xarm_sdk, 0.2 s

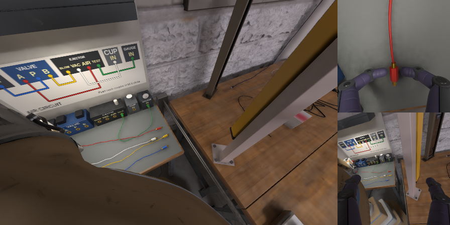R 240 -254 544, 45 78 -44, 76 -59 -27, 126, tips 0 -74 146, 0 74 147. L 21 696 2, 0 0 -100, -73 -68 0, 23, tips 0 20 130, 0 -20 131. Base. Head 27 51. Camera 79 35 671, 56 29 -78, 45 -89 0
right.set_servo_cartesian([240.4, -253.8, 544.3, -148.7, -59.2, 24.5])
right.set_gripper_position(850)
right.move_thumb(0.0, -74.4, 146.1)
right.move_index(0.0, 73.7, 146.7)
left.set_servo_cartesian([21.5, 695.6, 1.8, 179.8, 0.1, -46.8])
left.set_gripper_position(157)
left.move_thumb(0.0, 20.1, 130.2)
left.move_index(0.0, -19.8, 130.9)
base.move(0.0, 0.0, 0.0)
head.move(27.0, 50.9)

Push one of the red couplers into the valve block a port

right.set_servo_cartesian([240.4, -253.8, 544.2, -148.6, -59.3, 24.3])
right.move_index(0.0, 73.6, 146.7)
left.set_servo_cartesian([21.3, 695.8, 2.0, 179.8, 0.1, -46.8])
left.set_gripper_position(83)
left.move_thumb(0.0, 13.1, 130.2)
left.move_index(0.0, -14.8, 130.9)
base.move(-0.1, -0.1, 0.0)
